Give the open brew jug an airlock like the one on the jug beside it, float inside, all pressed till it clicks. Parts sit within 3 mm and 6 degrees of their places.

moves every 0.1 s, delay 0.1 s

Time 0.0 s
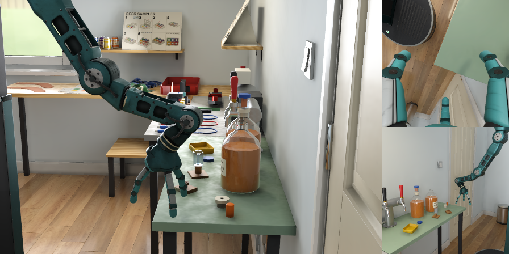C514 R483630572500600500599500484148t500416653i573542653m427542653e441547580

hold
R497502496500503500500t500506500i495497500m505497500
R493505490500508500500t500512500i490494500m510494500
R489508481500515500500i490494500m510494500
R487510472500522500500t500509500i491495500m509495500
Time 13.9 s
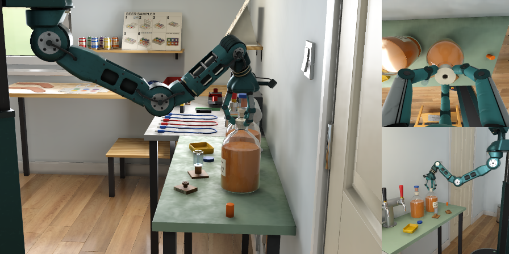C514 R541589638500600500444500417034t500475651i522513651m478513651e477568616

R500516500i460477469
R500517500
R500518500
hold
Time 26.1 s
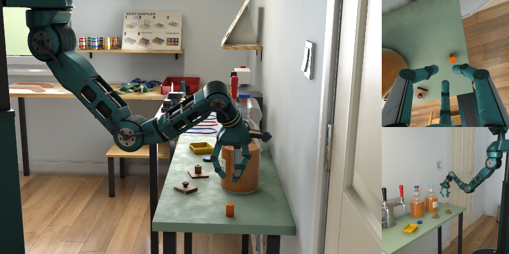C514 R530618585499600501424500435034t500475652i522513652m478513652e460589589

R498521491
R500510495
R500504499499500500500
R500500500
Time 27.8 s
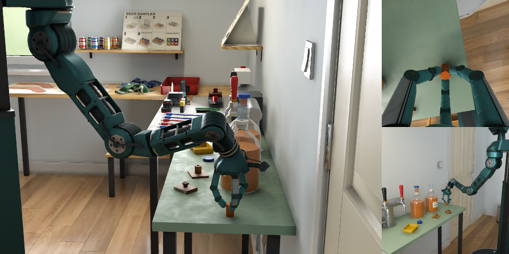C514 R529635580500600500424500435020t500481653i515509653m484509653e455592588

Rt500508495i489493493m511493493
Rt500511495i486492492m514492492
R500499500
R500491501
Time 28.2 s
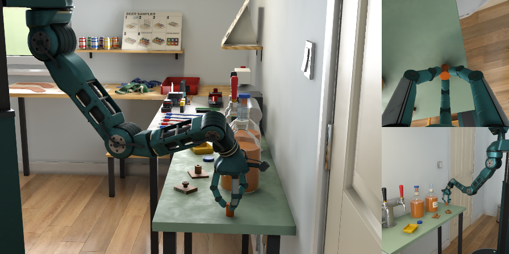C514 R529635580500600500424500435018t500482652i514508652m485509652e455592588

R501479502m512493494
R503466506
R505456511
R508452519
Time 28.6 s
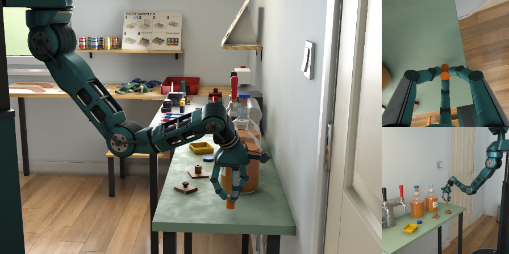C514 R530628581500600500424500435017t500483652i514508652m485509652e457591588

R511450525
R512452529
R512452530
R511453532
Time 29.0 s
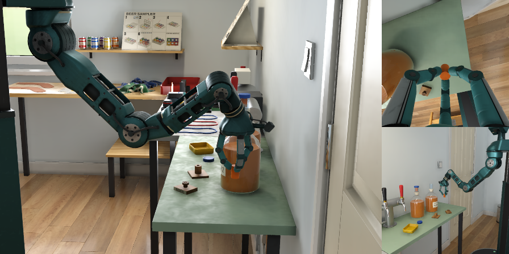C514 R533610589500600500424500435017t500483652i514508652m485509652e465584591

R510453532
R510454533
R510454534
R509456535
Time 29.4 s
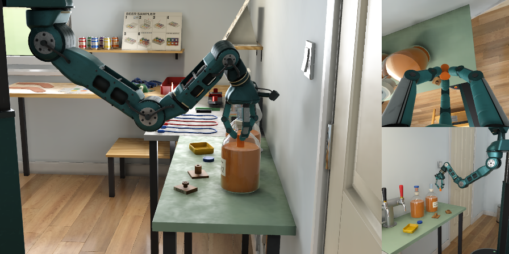C514 R537591602500600500424500435017t500483652i514508652m485509652e475573598

R508457536
R507458539
R506461541
R503470543
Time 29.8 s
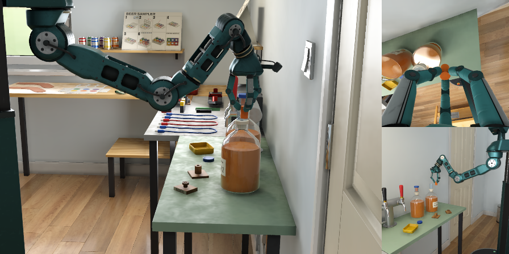C514 R541570619500600500424500435017t500483652i514508652m485509652e482560606

R501482542
R499494534
R497502523
R498504510
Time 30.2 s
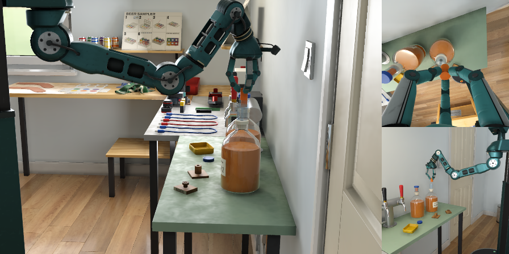C514 R542562635499600500424499435017t500483652i514508652m485509652e484553617

R499502503
hold
R500500500
R500501500t500508496i488493493m511493494
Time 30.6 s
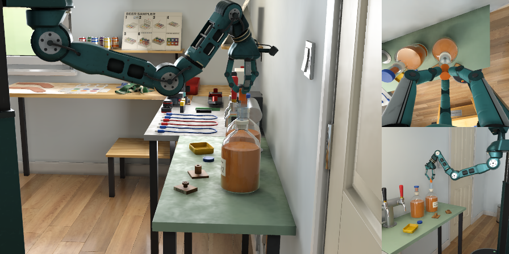C514 R541563638500600500424500435017t500483652i514508652m485509652e484554619

R500506500t500507497i490494495m509494496
R500511499t500506497i491494495m508494496
R500515499t500506498i492495496m507495497
R500516500t500505498i493495496m507495497
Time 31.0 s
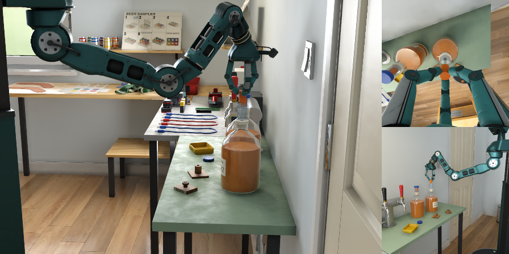C514 R541565638500600500424500435018t500482652i514508652m485509652e483555619

R500515500m506495497
R500513500t500504498i495497497m505496497
R500508500t500501499i498499499m502499499
Rt500499500i501500500m499500500
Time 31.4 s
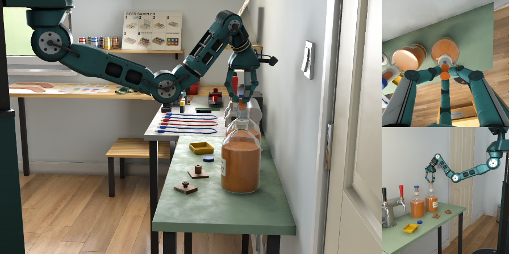C514 R541571638500600500424500435018t500482652i514508652m485509652e481560618

Rt500499500m499501500
Rt500498500i501501500m498501500
Rt500498500i502501500m498501500
Rt500495500i506504500m495503500
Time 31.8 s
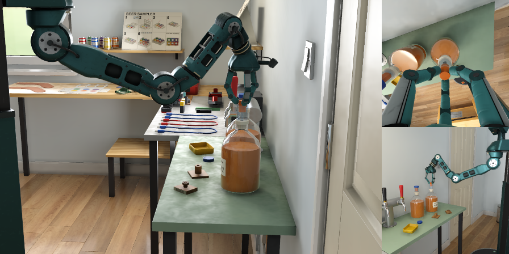C514 R541572638500600500424500435022t500480652i516509652m483510652e481560618

hold
hold
hold
hold
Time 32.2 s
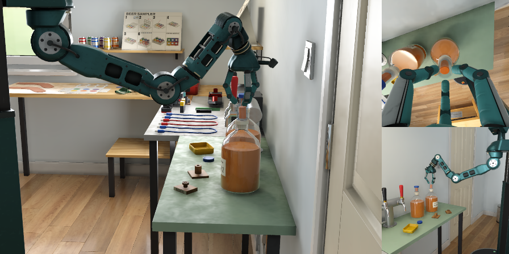C514 R541572638500600500424500435032t500476652i521512652m479512652e481560618

hold
hold
hold
hold
R499491501t500494500i505503500m495503500
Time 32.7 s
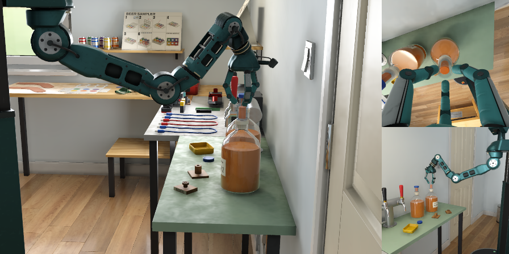C514 R541572638500600500424500435033t500475652i522512652m478513652e481560618

R498482505t500489500i509505500m491505500
R494476518500498500500i509505500
R489478531500497500500
R484486543500495500500
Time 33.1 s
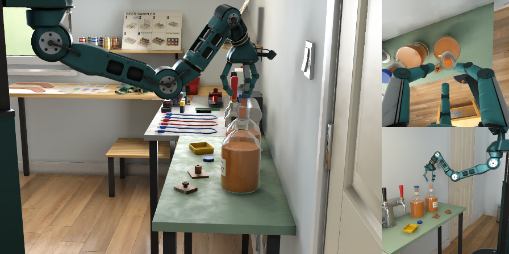C514 R539565642500600500425500434052t500465652i529517652m471517652e482556620

R481497550500495500500
R480509551500495500500
R480518550500495500500
R482524547500495500500
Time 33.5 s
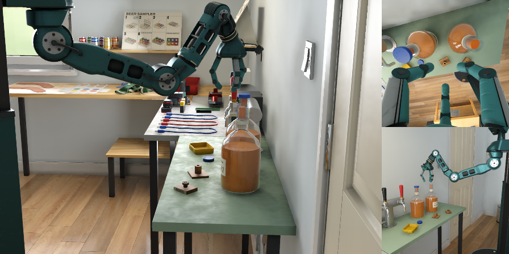C514 R532565662500600500430500429055t500464652i531518652m469518652e479556632

R483528546500495500500
R484532543500495500500
R485536541501495500500
R487540538501495500500
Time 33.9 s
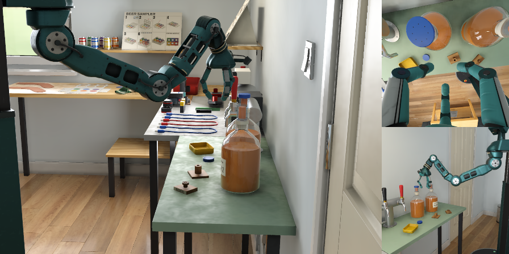C514 R524577680500600499435499424055t500464652i531518652m469518652e472563642

R488541536500494500500
R490543533500494500500
R491546531501495500500
R492548527501497500500
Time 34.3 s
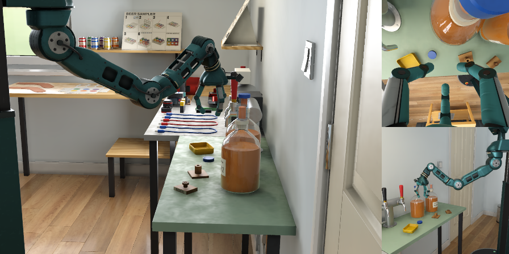C514 R520594695499600499442499419055t500464652i531518652m469518652e464569647

R494549525500498499500
R496551522500499499500
R497551521
R499549517
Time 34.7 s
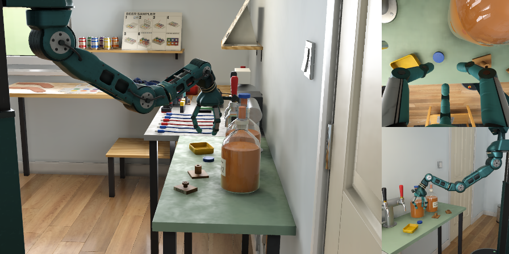C514 R517615705500600499444499417055t500464652i531518652m469518652e459574650

R500545514
R501534508
R501522505
R501511503
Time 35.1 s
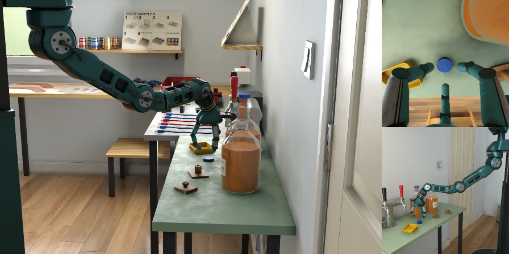C514 R517632710500600499444499417055t500464652i531518652m469518652e457573652

hold
hold
hold
R500508499
R500516499t500502500i498499500m502499500
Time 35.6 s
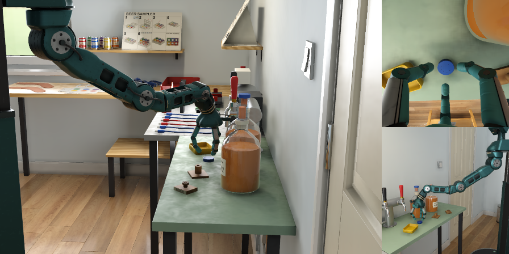C514 R517633711500600500444500417055t500464652i531518652m469518652e458573652

R500519499t500504500i496498500m504498500
R501516500
R500510500t500504500i496498500m504498500
Rt500504500i496498500m504498500
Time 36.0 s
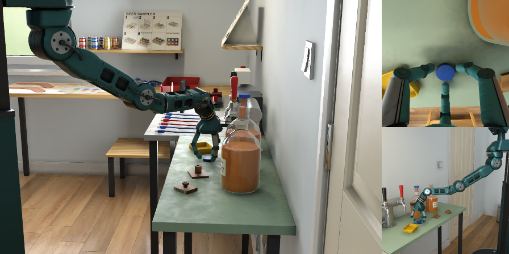C514 R517640710500600500444500417048t500468652i528516652m472516652e458572653

Ri496498500m504498500
Rt500504500i496498500m504498500
Rt500504501i496497500m504497500
Rt500506498i491495496m509495496
Rt500519491i474485485m526485485
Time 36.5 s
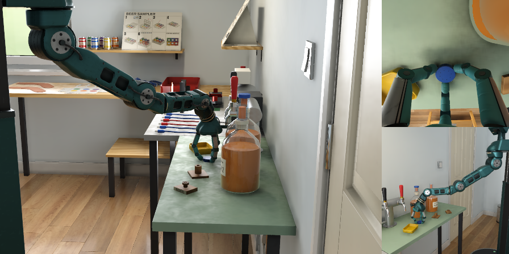C514 R517641710500600500444500417040t500472653i525514653m475514653e458571653

Rt500532481i461477470m539477470
R500499500t500535479i458476466m542476466
R500491500m540477468
R500480500
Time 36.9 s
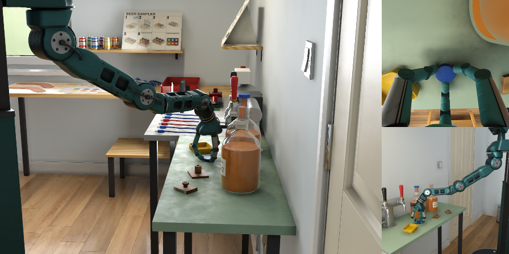C514 R517641710500600500444500417035t500474651i523513651m478512651e458572653

R500466499
R499455498t500533480
R497448494
R495447490
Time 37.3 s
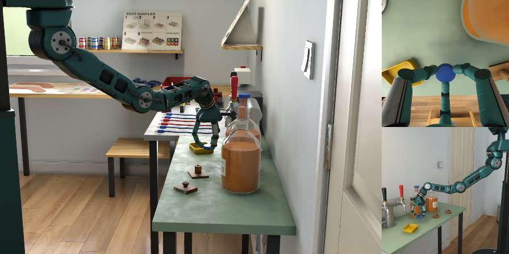C514 R517629710500600500444500417035t500474651i523513651m478513651e457574652

R495449482
R497450475
R500454468
R503458463
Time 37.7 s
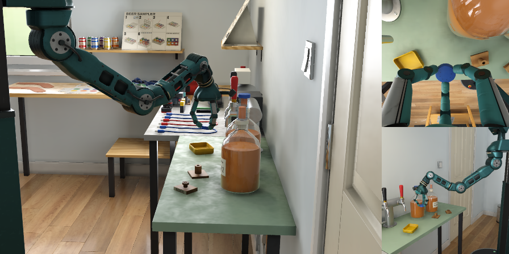C514 R515605702501600500444501417035t500474651i523513651m478513651e458575650

R507462460500501501500
R511464458500502501500
R514465458499504501500
R516466457499506501500
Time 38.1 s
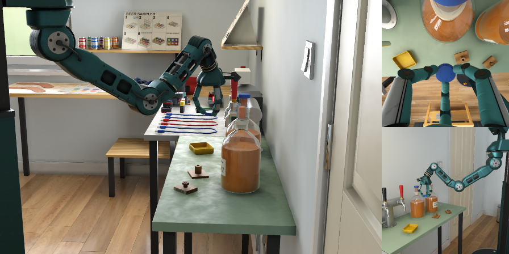C514 R517591687500600501442501418035t500474651i523513651m478513651e463574644

R518468457500507500500
R519470456500507500500
R521471457499507500500
R522472457499507501500
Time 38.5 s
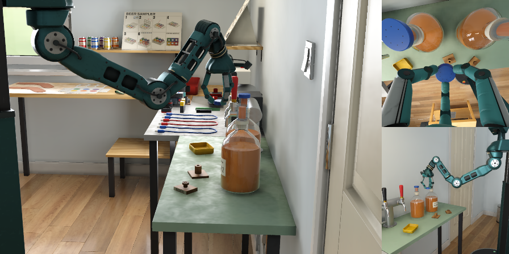C514 R525578670500600501435501424035t500474651i523513651m478513651e472568637

R523475456500507500500
R523479455500506500500
R523487456500506500500
R521495459499506500500
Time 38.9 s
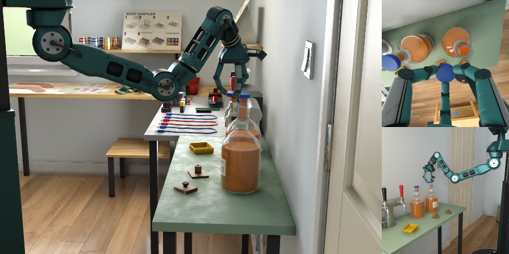C514 R534568652500600500428500430035t500474651i523513651m478513651e480559627

R515504470
R508508482500502500500
R503507492
hold
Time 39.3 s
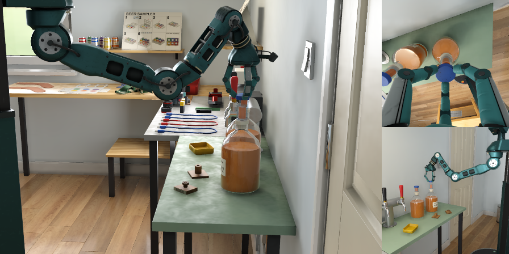C514 R541568639500600500424500435035t500474651i523513651m478513651e482557619

hold
hold
R499502500m540478469
R499504500
R499507500
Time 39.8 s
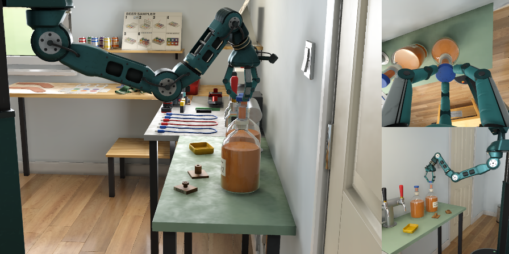C514 R541569638500600500424500435035t500474651i523513651m478513651e482558619

R500509500
R500510500
R500509500
R500506500
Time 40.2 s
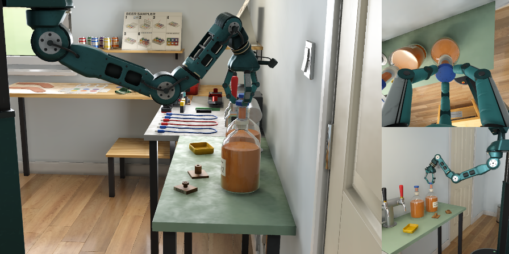C514 R541573638500600500424500435035t500474651i523513651m478513651e481560618

R500504500
hold
hold
hold
Rt500518492i476486487m523488488
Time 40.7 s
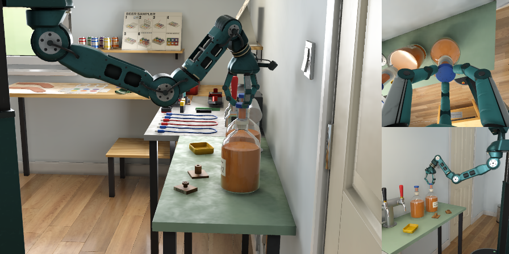C514 R541574638500600500424500435035t500474651i523513651m478513651e480562618

Rt500499500i499500500m501500500
Ri501500500m499500500
Rt500499500i501501500m499501500
Rt500499500i501501500m499500500
hold
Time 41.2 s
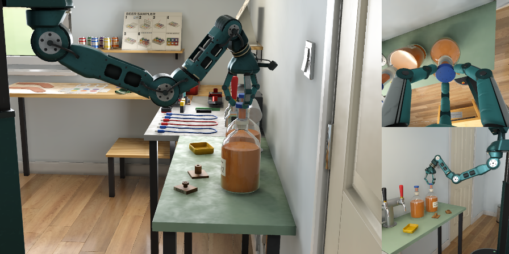C514 R541574638500600500424500435041t500471651i525515652m476514652e480562618

hold
Rm500500499
R500499500
R500495500
R500491500t500503501i496498500m503498501
